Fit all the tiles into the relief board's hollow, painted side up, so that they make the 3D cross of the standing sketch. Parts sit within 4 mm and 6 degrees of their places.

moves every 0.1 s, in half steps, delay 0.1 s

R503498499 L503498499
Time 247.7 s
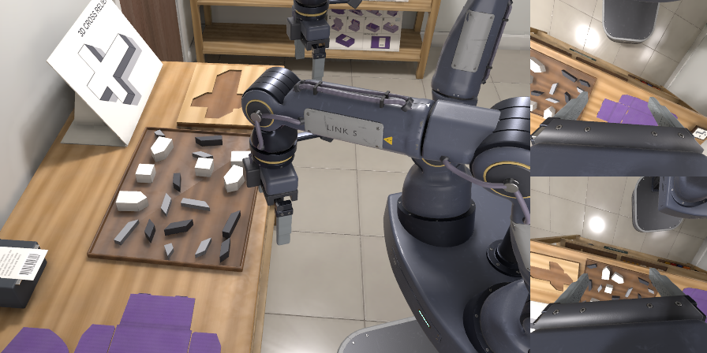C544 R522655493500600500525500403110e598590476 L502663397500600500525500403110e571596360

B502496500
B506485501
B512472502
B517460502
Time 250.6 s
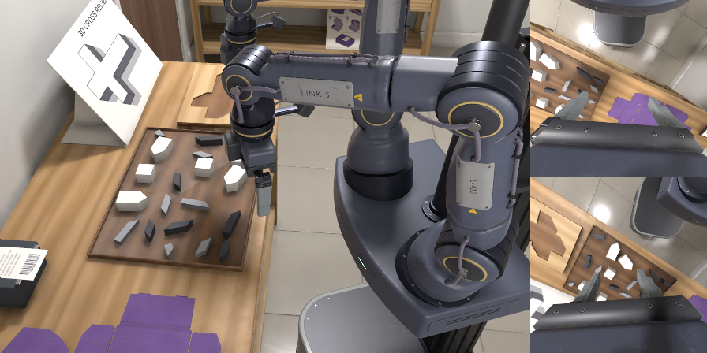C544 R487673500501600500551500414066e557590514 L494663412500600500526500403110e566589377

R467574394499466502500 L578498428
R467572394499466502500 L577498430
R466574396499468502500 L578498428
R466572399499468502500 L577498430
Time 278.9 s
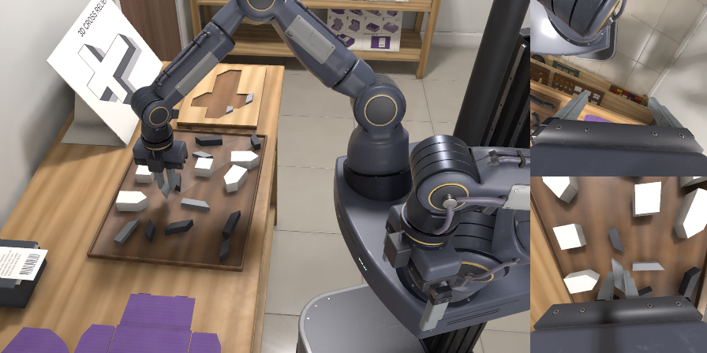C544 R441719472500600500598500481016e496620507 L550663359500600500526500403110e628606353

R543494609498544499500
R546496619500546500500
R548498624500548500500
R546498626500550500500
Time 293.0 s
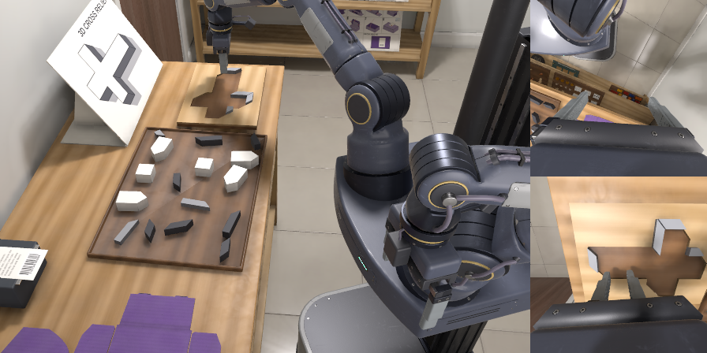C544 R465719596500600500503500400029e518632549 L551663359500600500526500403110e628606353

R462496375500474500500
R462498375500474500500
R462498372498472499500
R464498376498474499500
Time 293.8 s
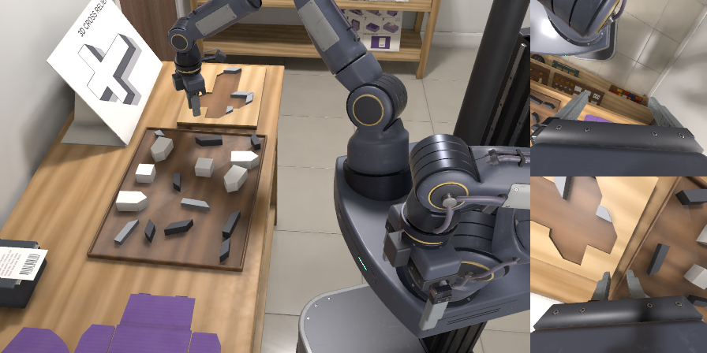C544 R448718541500600500543500410029e512616530 L550663359500600500526500403110e628606353

R462498372498474499500e469506467
R464498376498474499500e465512466
R463498378500474500500e462512460
R464498373500472500500
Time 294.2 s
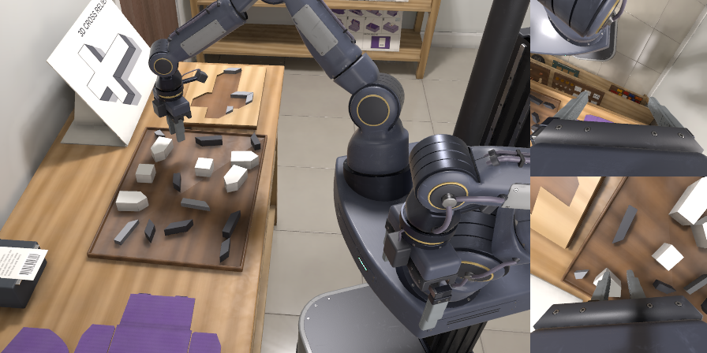C544 R439718513500600500560500420029e506617522 L550663359500600500526500403110e628606353

R464498376500472500500
R462498375499474502500
R462498372499474502500
R462498375500474500500
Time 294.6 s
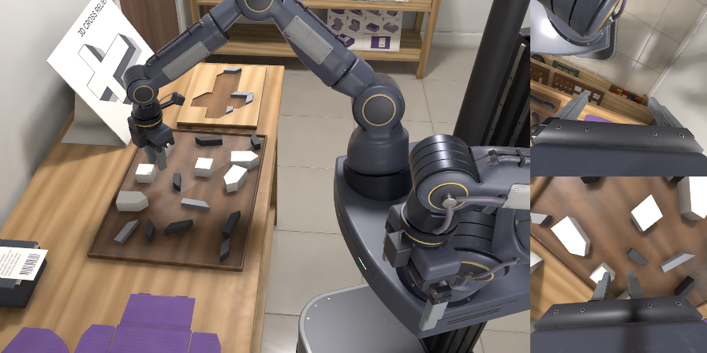C544 R430718485500600500576500435029e496621511 L550663359500600500526500403110e628606353

R463498378500474500500
R464500381499474502500
R469502391499476502500
R472504405499480502500
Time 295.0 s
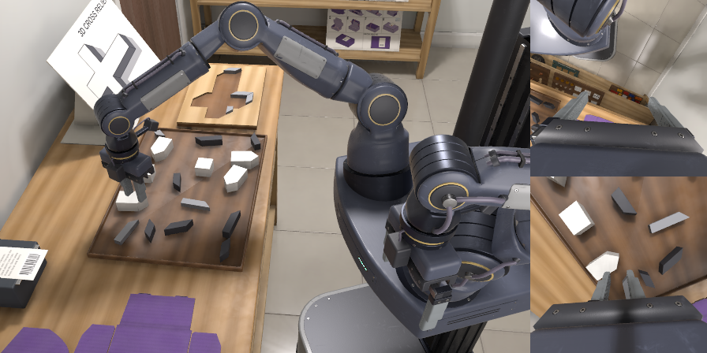C544 R423718462500600500586500449029e487629495 L550663359500600500526500403110e629606353

R480508433499486502500
R488512459500490500500
R494514482
R500514496
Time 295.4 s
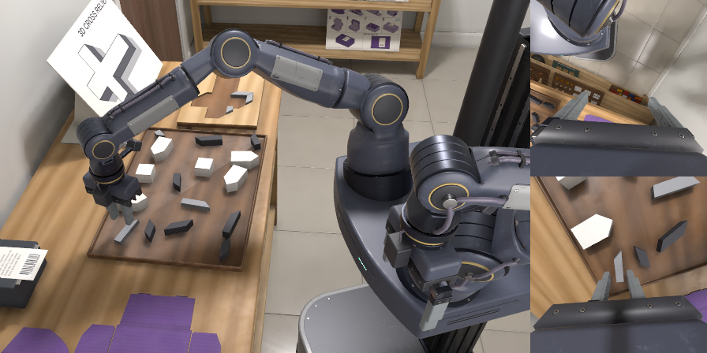C544 R418721445501600500592499460029e482638483 L551663359500600500526500403110e629606353

R502508501
R501504503
hold
hold
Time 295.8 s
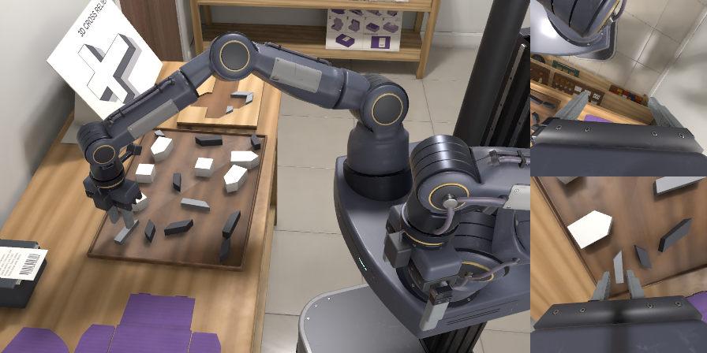C544 R418723445500600500592500460029e482639482 L551663359500600500526500403110e629606353

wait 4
R503498502
hold
hold
hold
R502508501
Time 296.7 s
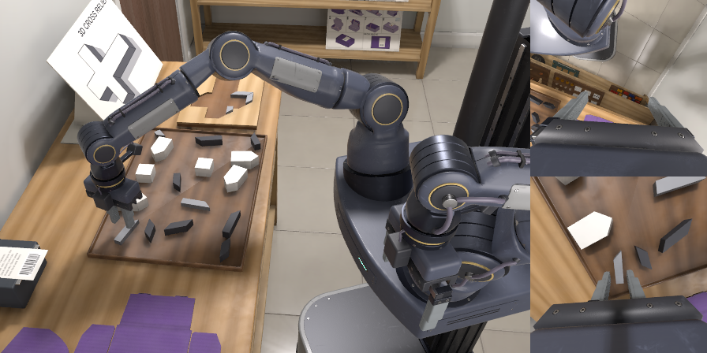C544 R418723445500600500592500460029e482639483 L551663359500600500526500403110e629606353

R503518499
R503528499
R500532500
R502526501
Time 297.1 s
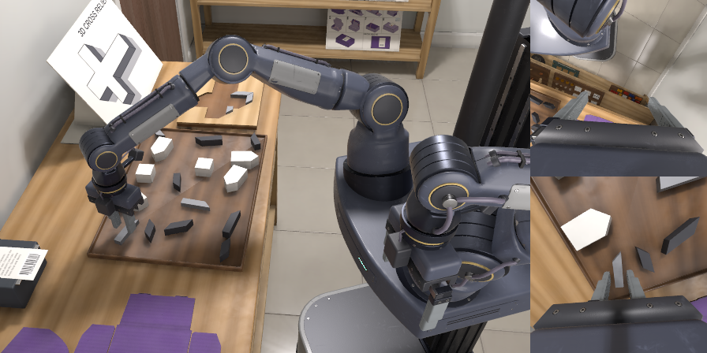C544 R418728445501600500592500460029e481641482 L551663359500600500526500403110e629606353

R502514501
hold
hold
R502498501499500502480
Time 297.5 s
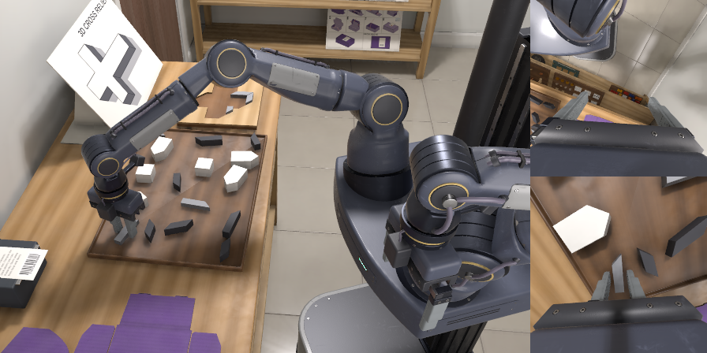C544 R418731445500600500592500460029e481643482 L551663359500600500526500403110e629606353

hold
R502498501500500500500
hold
hold
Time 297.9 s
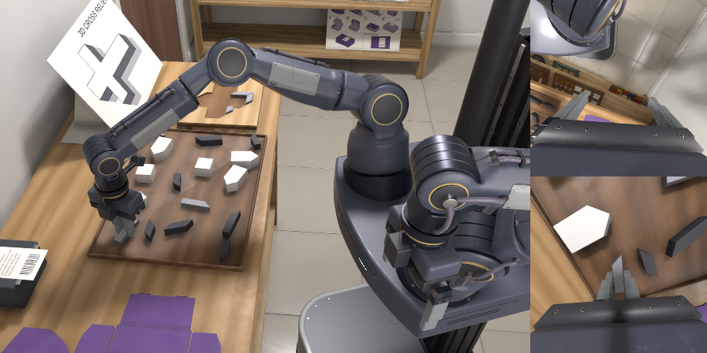C544 R418730445500600500592500460017e481642482 L551663359500600500526500403110e629606353

hold
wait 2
R502484501
R502468501
R502454501
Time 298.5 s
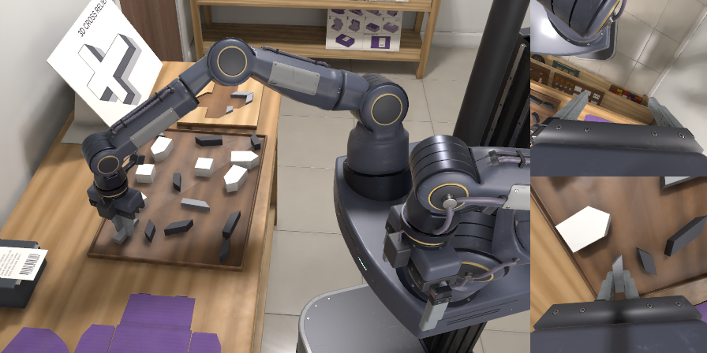C544 R418728445500600500592500460016e481642482 L550663359500600500526500403110e629606353

R502450504
R507460519
R514476537500498500500
R522488563500496500500e514472556
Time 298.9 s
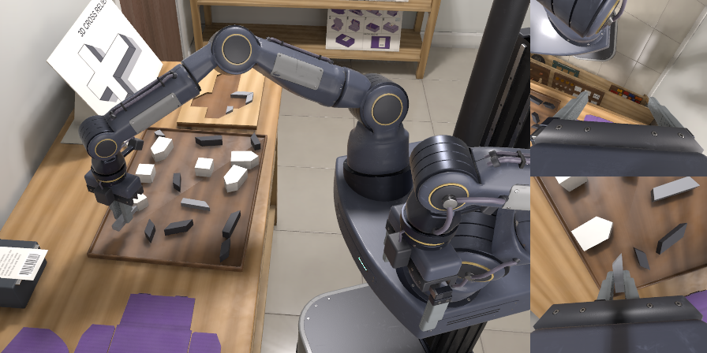C544 R419720447500600500592500460016e483636484 L551663359500600500526500403110e629606353

R531492586500494500500
R539494604498494499500
R543494616500494500500
R545498620501494498500
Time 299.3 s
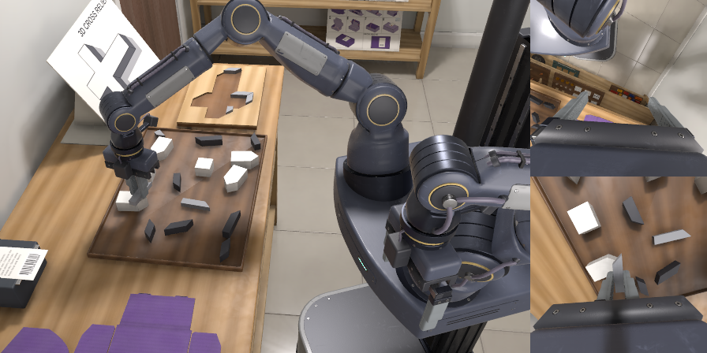C544 R426718467500600500593500464016e488628499 L551663359500600500526500403110e629606353

R545498617501492498500
R543498616500492500500
R543498616500494500500
R543500619500494500500
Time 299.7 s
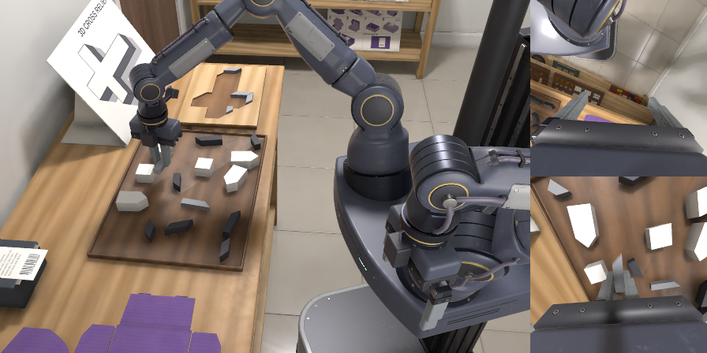C544 R436718493500600500595500469016e498621514 L551663359500600500526500403110e628606353

R543498619500494500500
R545498620501494498500
R543498616501492498500
R542498618500492500500
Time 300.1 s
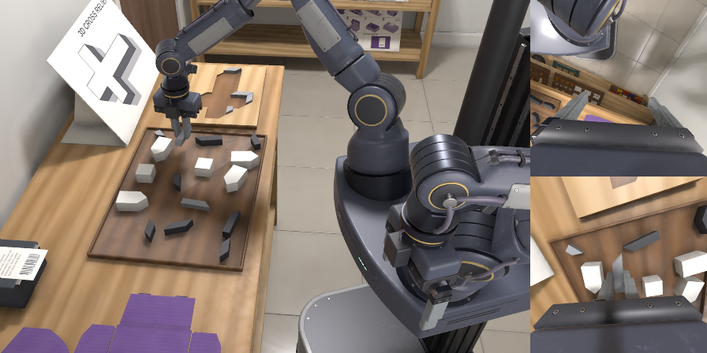C544 R445718520500600500597500474016e509617526 L551663359500600500526500403110e628606353

R545498617500494500500
R543498616500494500500
R545498620502494501500e538506540
R545500617502494501500
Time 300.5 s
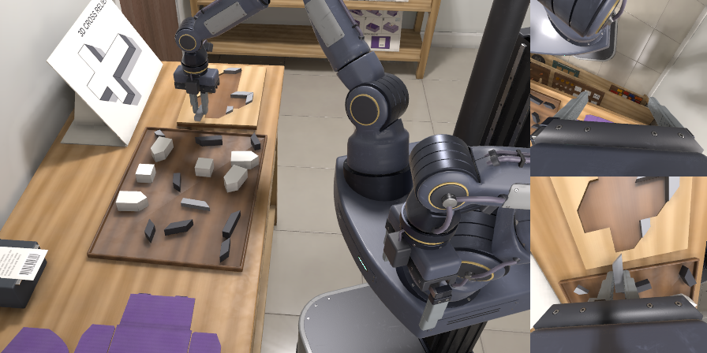C544 R454718546500600499598500479016e518616535 L551663359500600500526500403110e628606353

R545498620500492500500
R543498619500492500500
R543500616500494500500
R545500617501494498500
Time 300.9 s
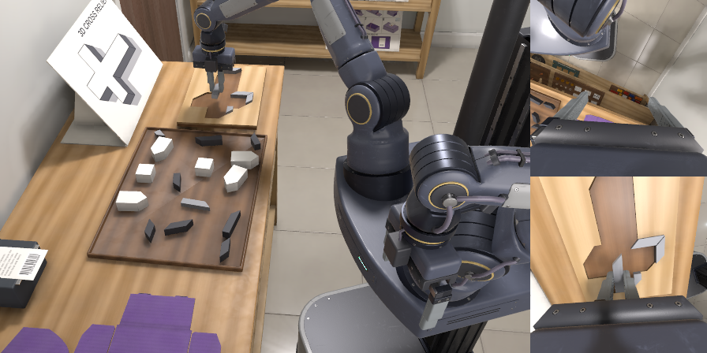C544 R464718572500600500599500485016e525619543 L551663359500600500526500403110e628606353

R541498615502494501500
R537500603502494501500
R532504584502494501500
R524512560
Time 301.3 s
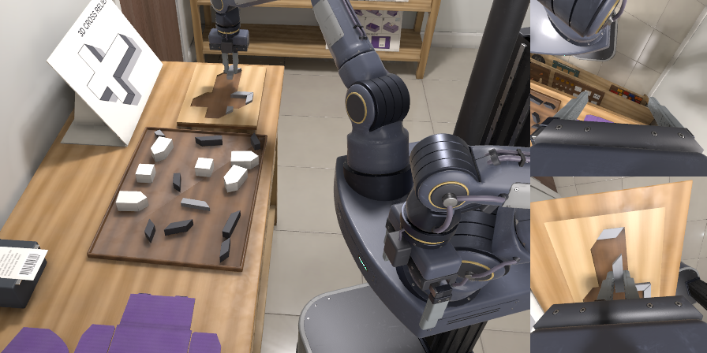C544 R473719596500600500599500490016e528627551 L551663359500600500526500403110e628606353

R516516538501498498500
R509516520
R503514507
R500510500
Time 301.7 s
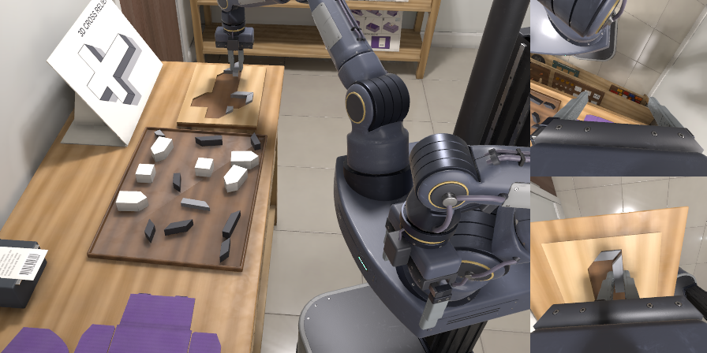C544 R475722604501600500600499491016e528633555 L551663359500600500526500403110e628606353

R501506498
hold
hold
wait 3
R500496496
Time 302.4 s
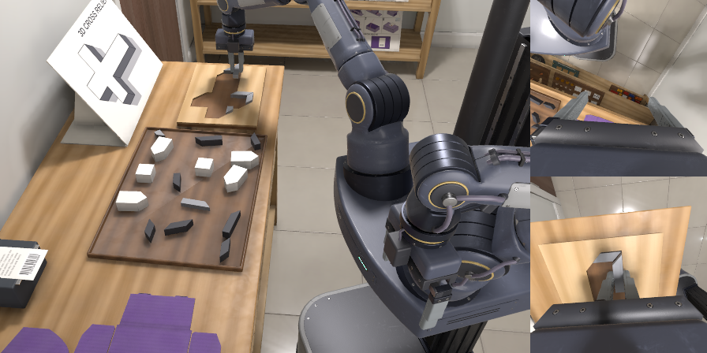C544 R475724604501600500600499491016e528634555 L551663359500600500526500403110e628606353

hold
hold
R501498498499500502500
hold
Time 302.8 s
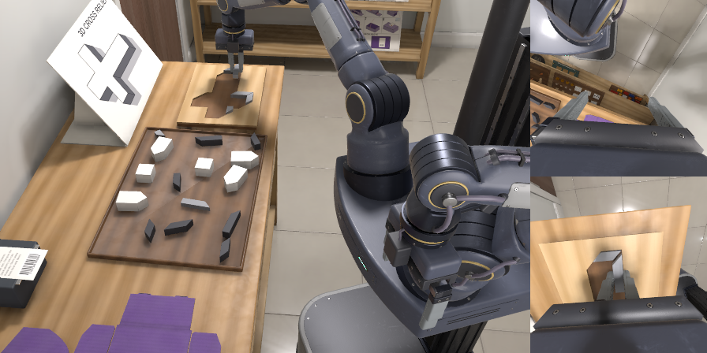C544 R475723604501600500600499491016e528633555 L551663359500600500526500403110e628606353

hold
R501500498
R501502498500498500500
R501508498
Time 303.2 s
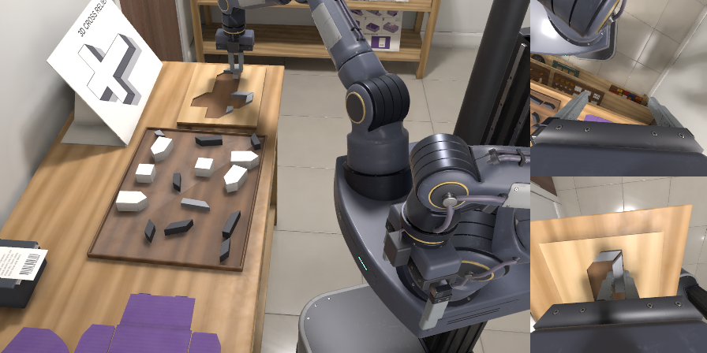C544 R475724604500600500600500491016e528634555 L551663359500600500526500403110e628606353

R501512498
R501516498
R501520498
R503516499
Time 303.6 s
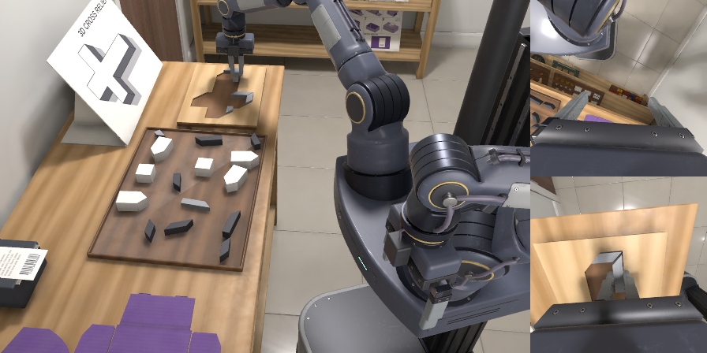C544 R475727604500600499600500492016e528635556 L551663359500600500526500403110e628606353

R504506500
R504502500
hold
hold
R503502499500500500510
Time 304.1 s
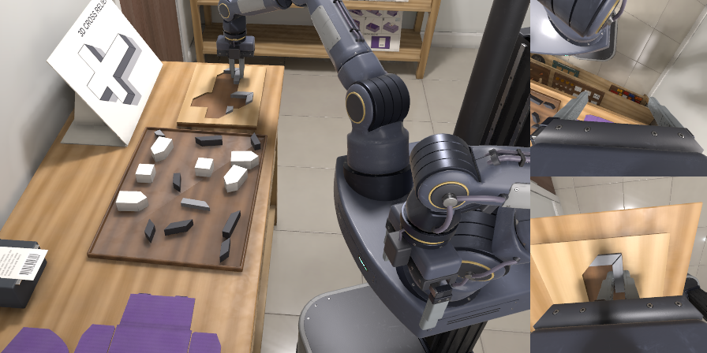C544 R476729604500600500600500492016e528636556 L551663359500600500526500403110e628606353

hold
hold
hold
hold
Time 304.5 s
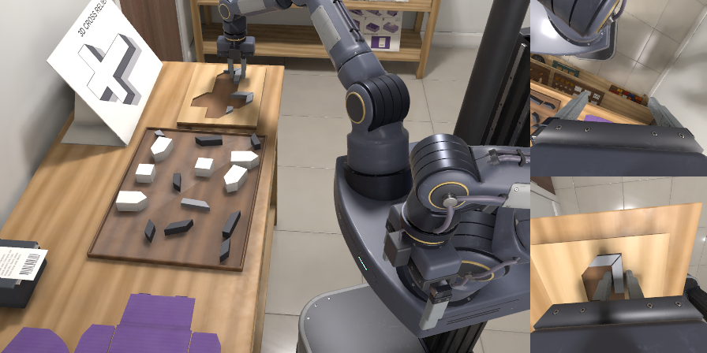C544 R476729604500600500600500492026e528636556 L551663359500600500526500403110e628606353

hold
R500480500
R499462497500500500503
R489454484500496500500
R478460467500490500500
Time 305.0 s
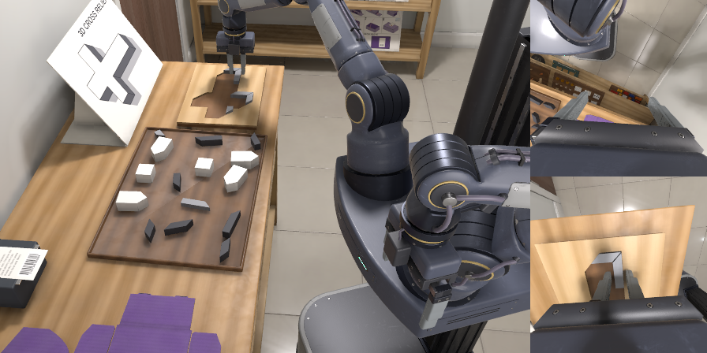C544 R476724603500600500600500492026e528634555 L551663359500600500526500403110e628606353

R462468443500484500500
R446478424500480500500
R434488409500474500500
R427492398500470500500
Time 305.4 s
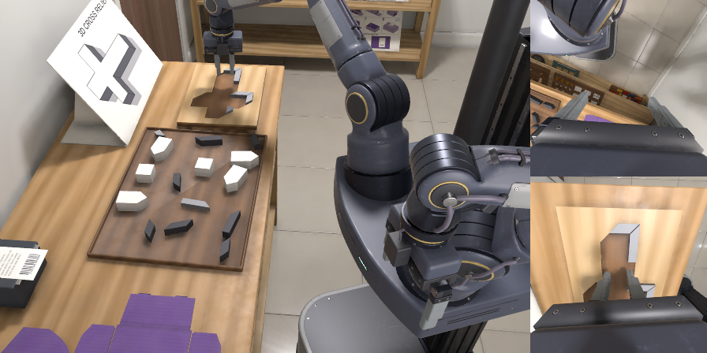C544 R466719590500600500600500505029e525629551 L551663359500600500526500403110e628606353

R426496392500470500500e465496476
R426498395500470500500
R425500394500470500500
R425498394500470500500
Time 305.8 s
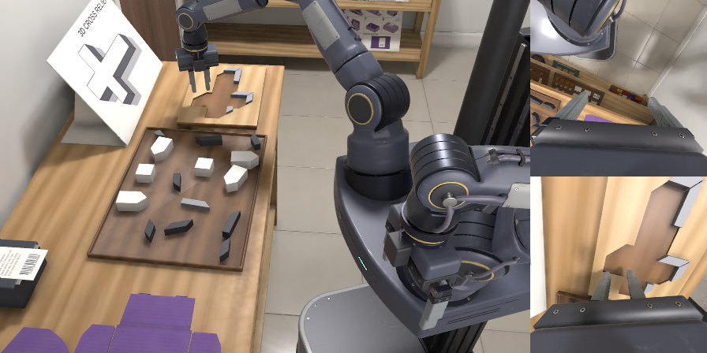C544 R449718567500600500596500528029e518627545 L551663359500600500526500403110e628606353

R425498394499468502500
R425498397499470502500
R436500410500474500500
R446502421500478500500
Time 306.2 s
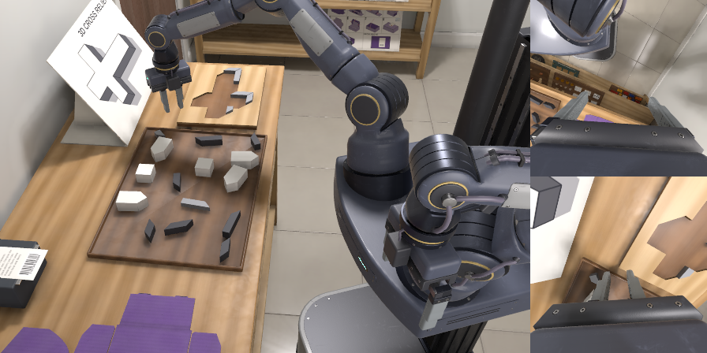C544 R432718544500600500587500549029e506631538 L550663359500600500526500403110e628606353

R461508445500484500500
R476512464499490502500
R489514484
R496512495
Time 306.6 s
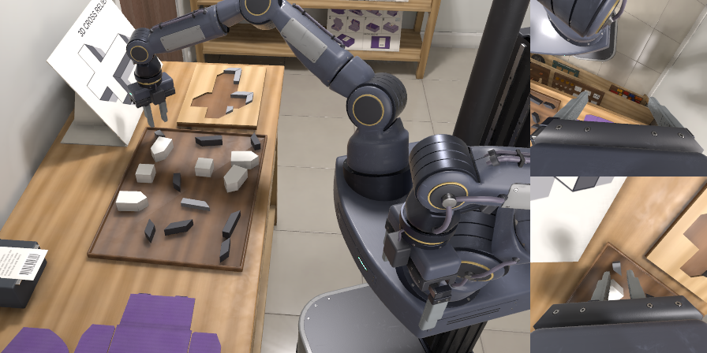C544 R424721533500600500581500559029e498636532 L550663359500600500526500403110e628606353

R502508501
R503504499
R503500499500498500500
hold
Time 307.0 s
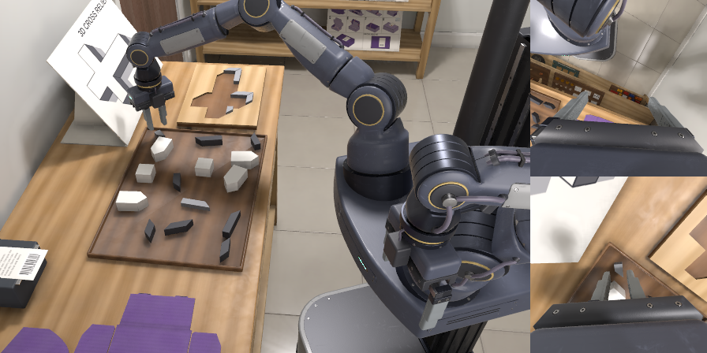C544 R424723533500600500581500559029e497637532 L551663359500600500526500403110e628606353

hold
R503506499
R503518499502498501500
R503528499
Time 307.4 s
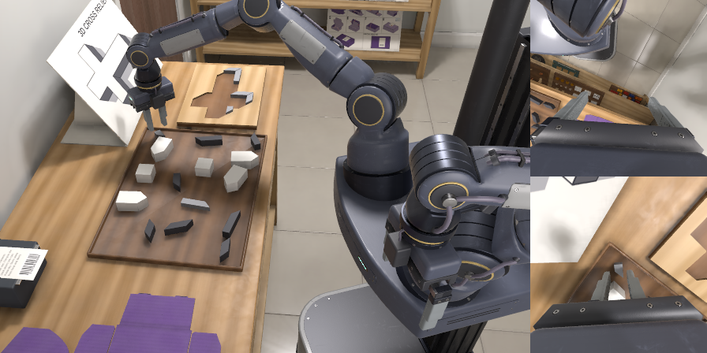C544 R424723533500600499581500559029e497637532 L551663359500600500526500403110e628606353

R502532501500500500500
R502524501
R500512500
R501504498
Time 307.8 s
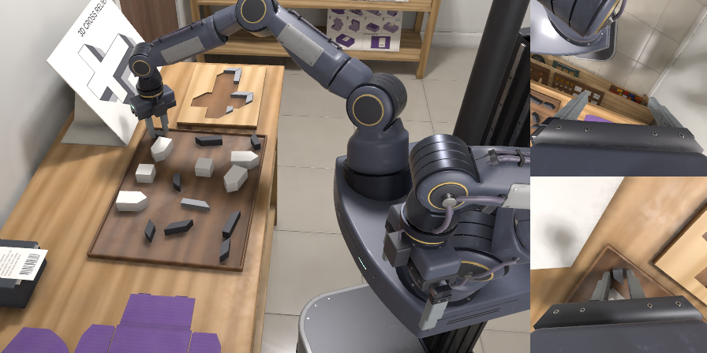C544 R424730533501600500580500560029e496640532 L550663359500600500526500403110e628606353

hold
R503498499
R503498499500500500480
hold
hold
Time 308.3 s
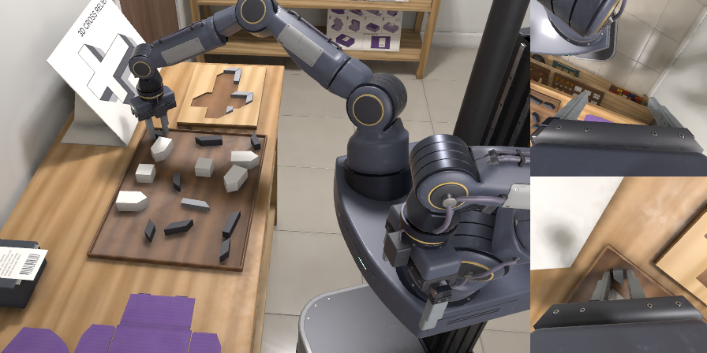C544 R424730533500600500580500560029e496640532 L550663359500600500526500403110e628606353

hold
hold
hold
R502484501
R502468501
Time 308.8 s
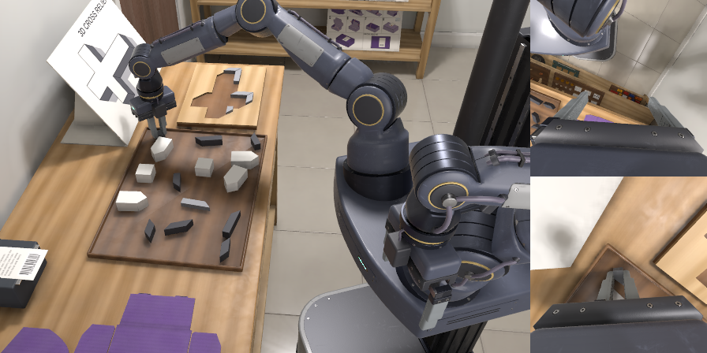C544 R424730533500600500580500560016e496640532 L550663359500600500526500403110e628606353

R501452498
R503448499500502500500
R506462506500510500500
R511476516500522500500
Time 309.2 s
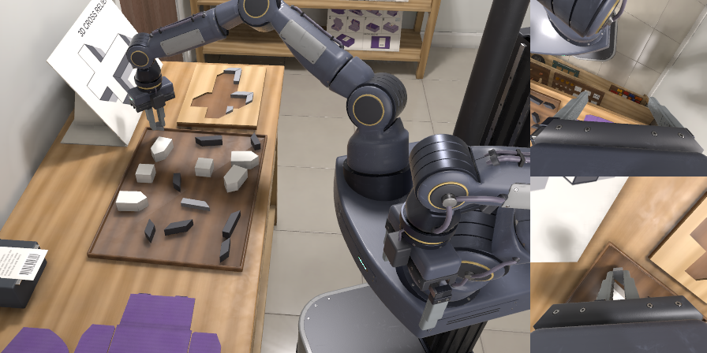C544 R424722533500600500581500559016e498636531 L550663359500600500526500403110e628606353

R520486529500538500500
R525490539500552500500
R530494547500564500500e522488518
R533496549500570500500
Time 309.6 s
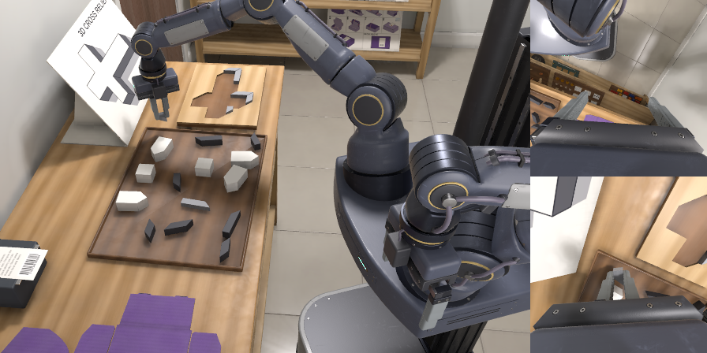C544 R428718539500600500594500535016e501632533 L550663359500600500526500403110e628606353

R535498553500574500500
R535498553500574500500
R535498550500572500500
R534498552500572500500
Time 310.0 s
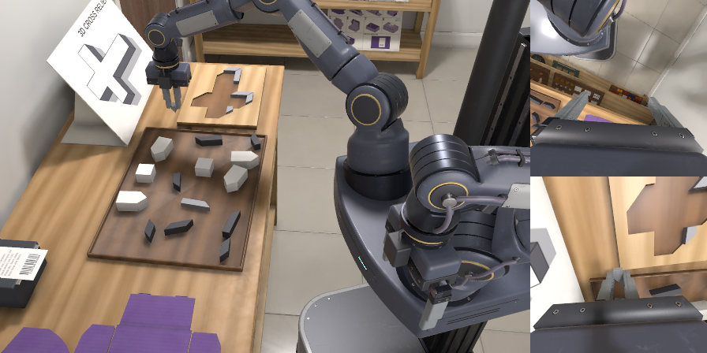C544 R434718549500600500599500488016e506629536 L550663359500600500526500403110e628606353

R534498552501572498500
R534498552501572498500
R535498553500574500500
R535498553500574500500
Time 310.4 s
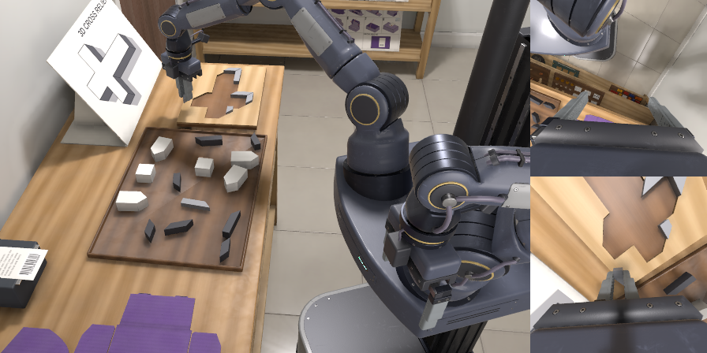C544 R442718562501600500573499432016e509627538 L550663359500600500526500403110e628606353

R534498552500574500500
R533498549502572501500
R531500545502564501500
R526506538500552500500
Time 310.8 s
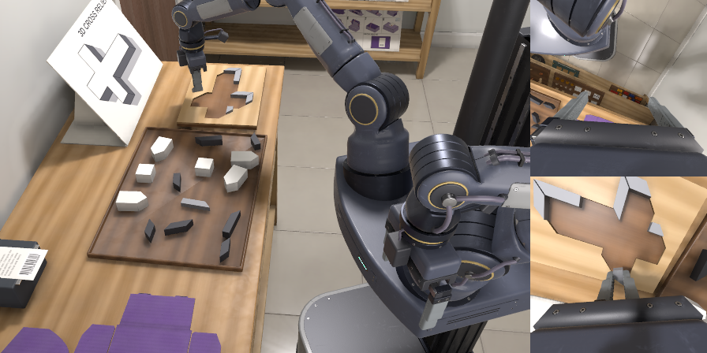C544 R449718574500600500524500403016e512626540 L550663359500600500526500403110e628606353

R518514528500538500500
R513522517500526500500
R509526508500514500500
R503522502
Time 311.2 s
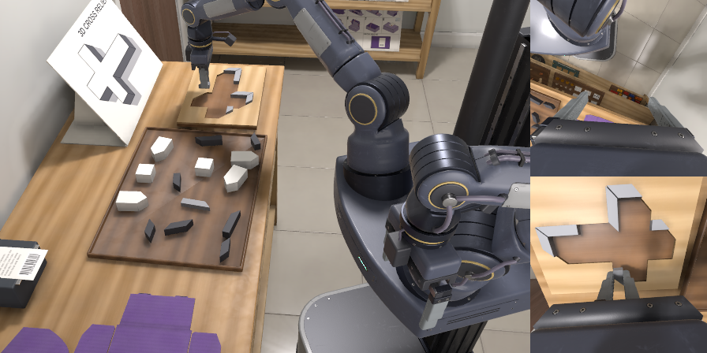C544 R453722580500600500493500400016e512628541 L551663359500600500526500403110e628606353

R501514498
R501506498
hold
hold
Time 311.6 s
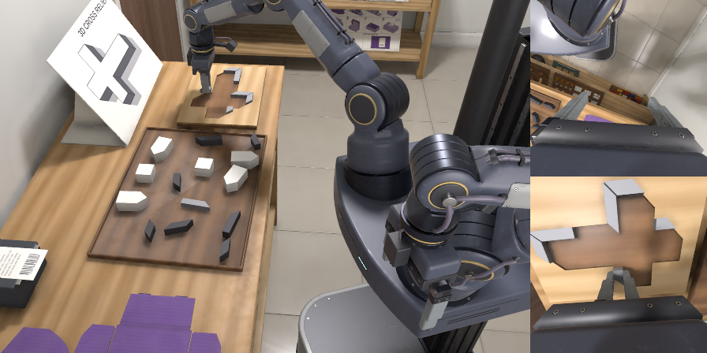C544 R454725581500600500491500400016e511630542 L550663359500600500526500403110e628606353

hold
R501500498
R500504500
R500510500
R500514500
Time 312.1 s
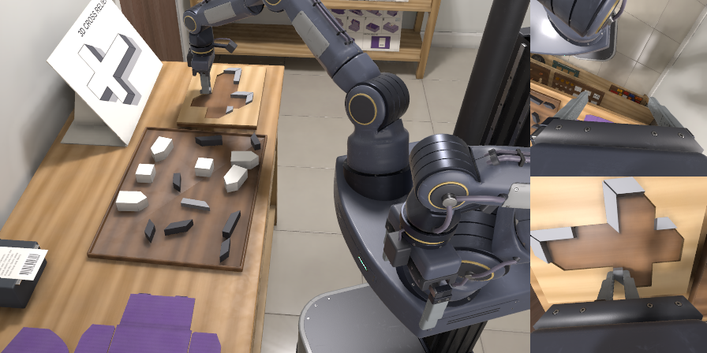C544 R453726581500600500491500400016e511631542 L551663359500600500526500403110e628606353

R500512500
R502506501
R502502501
R503500499
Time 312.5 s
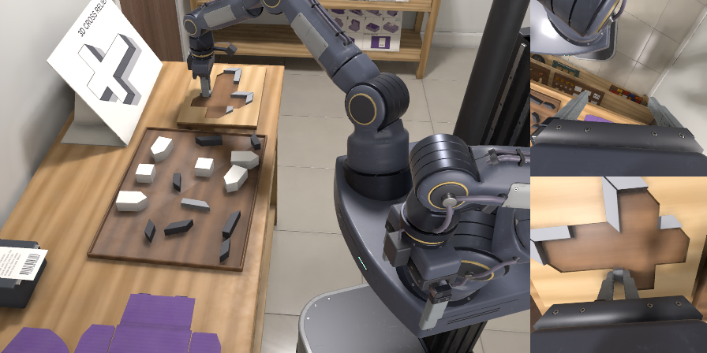C544 R453729581500600500491500400016e510632543 L550663359500600500526500403110e628606353

R501500498
hold
hold
R501500498500500500510
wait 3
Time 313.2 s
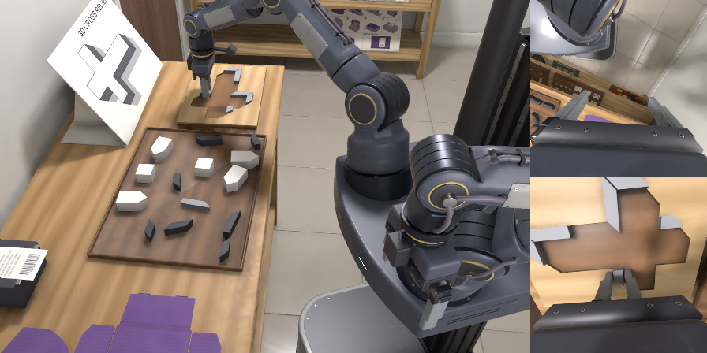C544 R453729581500600500491500400026e510632543 L551663359500600500526500403110e628606353

hold
hold
R503480499
R502462497500500500503
R502456482
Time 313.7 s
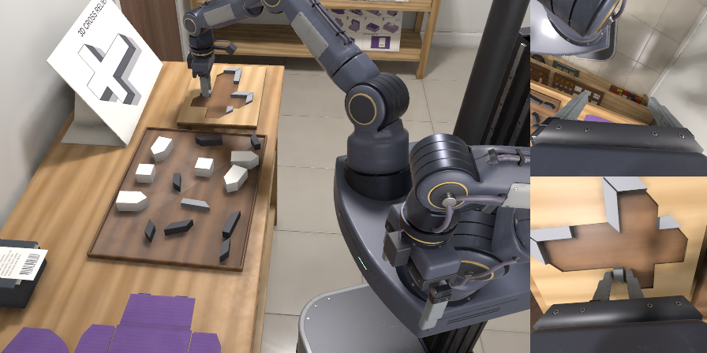C544 R453727581500600500491500400026e510632542 L550663359500600500526500403110e628606353

R503460462500502500500e516464486
R504470434
R503478408500504500500
R503486386500504500500
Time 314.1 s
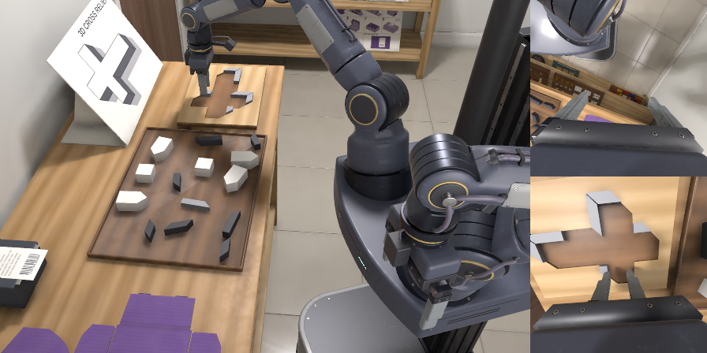C544 R453719570500600500490500400029e513624539 L551663359500600500526500403110e628606353

R505492376500504500500
R505496371500504500500
R506498374500506500500
R505498371
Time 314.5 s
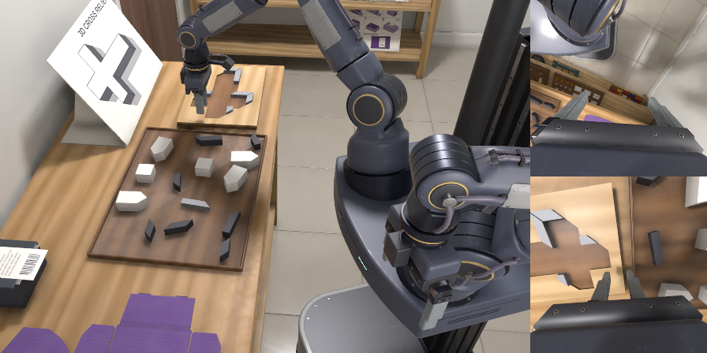C544 R454718543500600500487500401029e515613529 L551663359500600500526500403110e628606353

R504498373498504499500
R503498370498504499500
R505498371500504500500
R504498373500506500500
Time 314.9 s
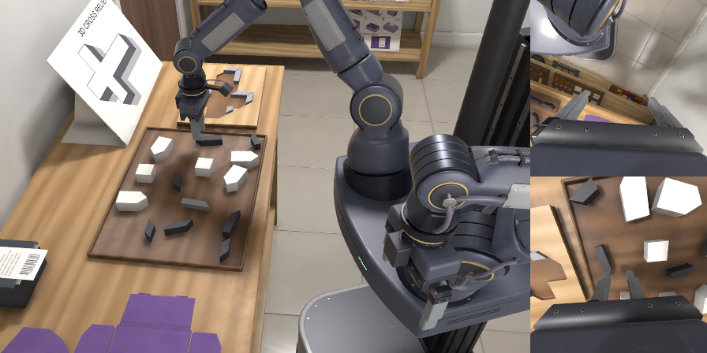C544 R454718515500600500483500401029e513608519 L550663359500600500526500403110e628606353

R506500374e483496459
R505500371497504501500
R503498379497506501500
R503500389
